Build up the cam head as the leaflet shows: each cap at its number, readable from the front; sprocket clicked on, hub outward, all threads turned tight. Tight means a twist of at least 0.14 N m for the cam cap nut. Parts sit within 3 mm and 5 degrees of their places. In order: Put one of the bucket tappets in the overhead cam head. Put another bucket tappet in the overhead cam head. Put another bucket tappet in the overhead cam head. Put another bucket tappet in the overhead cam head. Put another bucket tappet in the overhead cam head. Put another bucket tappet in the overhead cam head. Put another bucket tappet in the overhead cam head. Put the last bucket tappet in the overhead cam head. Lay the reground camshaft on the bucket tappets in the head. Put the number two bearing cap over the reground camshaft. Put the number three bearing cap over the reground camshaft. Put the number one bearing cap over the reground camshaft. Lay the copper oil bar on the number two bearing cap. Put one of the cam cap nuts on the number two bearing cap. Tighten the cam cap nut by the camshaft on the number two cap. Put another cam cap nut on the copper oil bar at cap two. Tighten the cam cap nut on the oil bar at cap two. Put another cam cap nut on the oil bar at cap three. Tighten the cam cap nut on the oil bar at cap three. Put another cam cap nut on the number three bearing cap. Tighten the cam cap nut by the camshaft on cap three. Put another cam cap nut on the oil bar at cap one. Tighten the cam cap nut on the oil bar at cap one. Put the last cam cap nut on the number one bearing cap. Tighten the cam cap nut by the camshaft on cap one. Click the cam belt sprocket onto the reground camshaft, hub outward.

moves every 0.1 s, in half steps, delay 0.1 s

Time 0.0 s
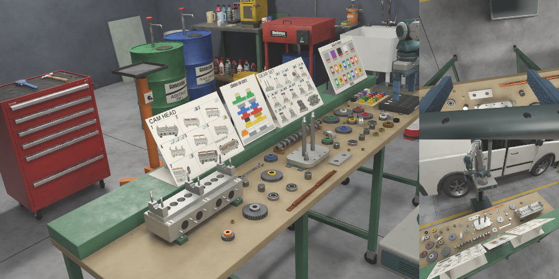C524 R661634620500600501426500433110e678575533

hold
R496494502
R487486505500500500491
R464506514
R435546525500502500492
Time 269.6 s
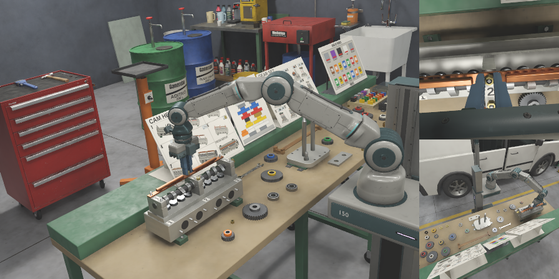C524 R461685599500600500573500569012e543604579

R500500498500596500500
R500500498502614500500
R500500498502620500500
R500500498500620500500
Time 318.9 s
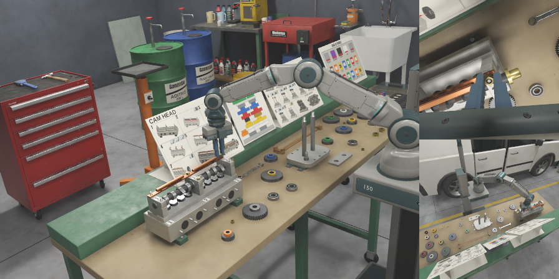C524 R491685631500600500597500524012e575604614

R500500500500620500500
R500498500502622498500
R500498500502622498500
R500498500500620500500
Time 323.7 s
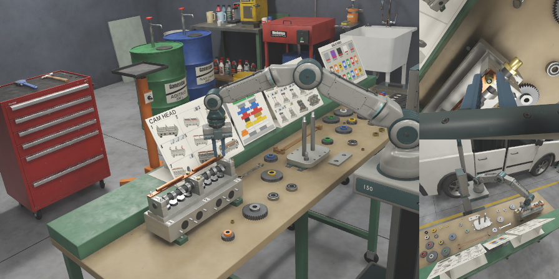C524 R491685631500600500597500525020e575604614

R500498500498392500500
R500500500498414500500
R500500500500446500500
R500500500500476500500
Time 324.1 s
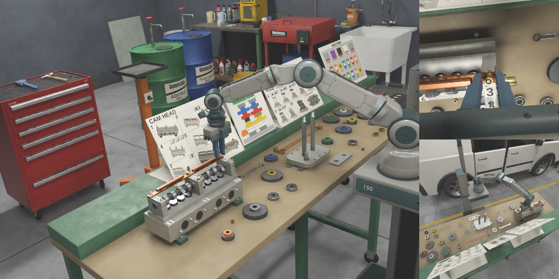C524 R491685631500600500564500577020e576605618

hold
R500500500
hold
R500500500500500500480
R500500500
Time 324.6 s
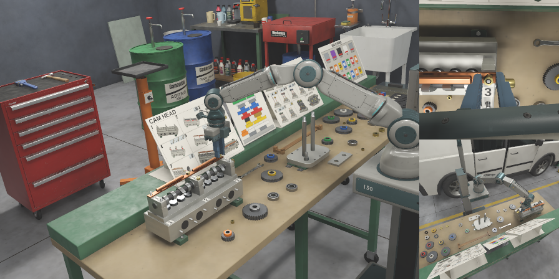C524 R491685631500600500562500579020e576605618

hold
hold
R502500502500514500500
R502500502500536500500
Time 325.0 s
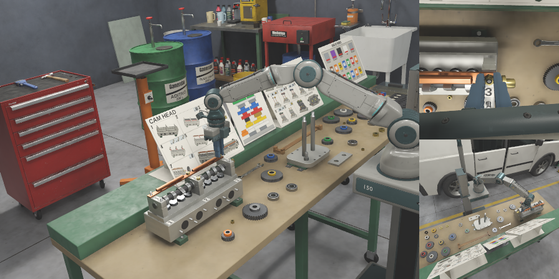C524 R491685630500600500562500578012e576605618

R502500502502566500500
R502500502502596500500
R502500500502616500500
R502500500502622500500
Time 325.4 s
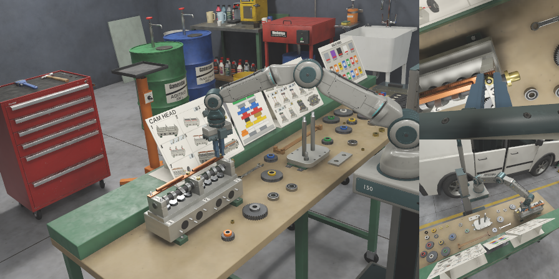C524 R491685631500600500594500535012e575604614

R500500500502622500500
R500500500500620500500
R500500500500620500500
R500500498500620500500
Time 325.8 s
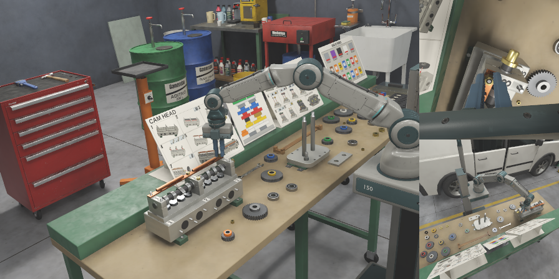C524 R491685631500600500587500451012e574603609

R498500498500620498500
R498500498500620498500
R498498498502622500500
R498498500502622500500
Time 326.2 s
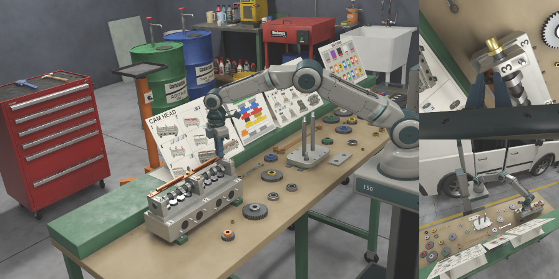C524 R492685631500600500518500402012e572604604

R498498500500620500500
R498498500500620500500
R498498498502622500500e491510469
R498498498502622500500
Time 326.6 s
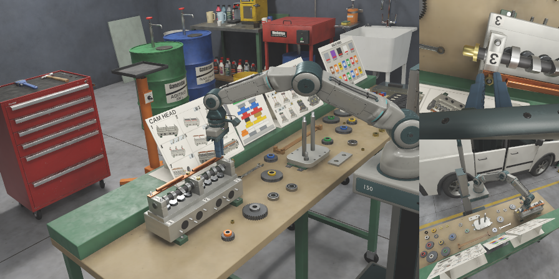C524 R492685631500600500436500423012e571605599

R498498498502620500500
R498498498500620500500
R498498498500620500500
R498498498500620500500
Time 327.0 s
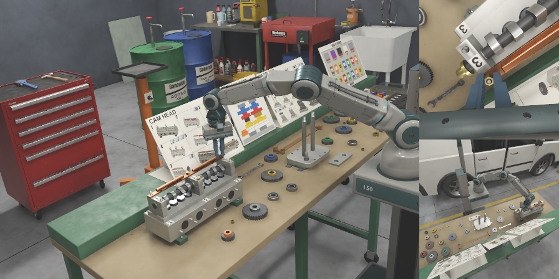C524 R492685631500600500400500499012e569608595

R498498498502622500500
R498498498502622500500
R500498498500608500500
R500498496500584500500
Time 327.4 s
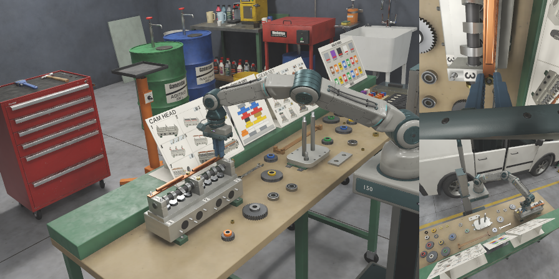C524 R491686631500600500435500576012e568610591

R500498496500554500510
R500498496500524500508
hold
R500502502500500500500
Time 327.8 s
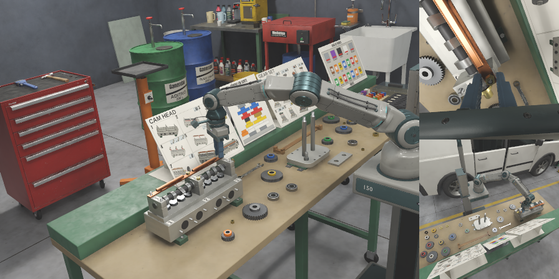C524 R491685630500600500463500593020e568610590

R500502502500486500500
R502500502500464500500
R502498502500434500500
R502500502500404500500
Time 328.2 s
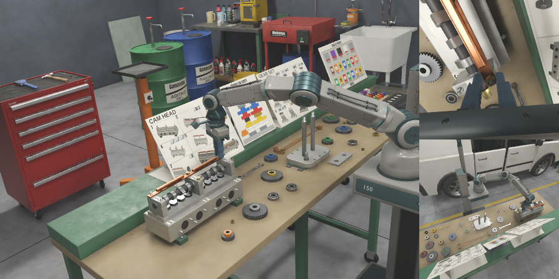C524 R491685631500600500447500585020e568610591

R500500502500386500500
R500500500500380500500
R500498500500380500500
R500500500500380500500e504492515
